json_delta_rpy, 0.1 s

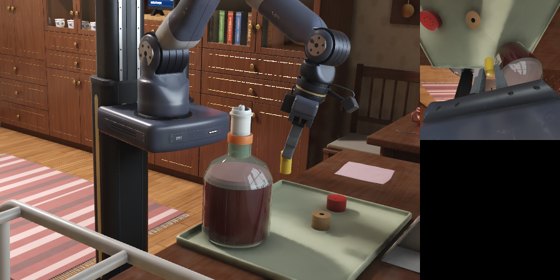R 562 -44 174, -21 -16 -96, 59 -81 1, 22. Base. Camera 1253 -870 490, -72 64 -27, 65 76 3

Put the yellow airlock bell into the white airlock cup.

{"arm": {"position": {"x": -1.5, "y": -6.0, "z": 22.5}, "grip": 0.00}}
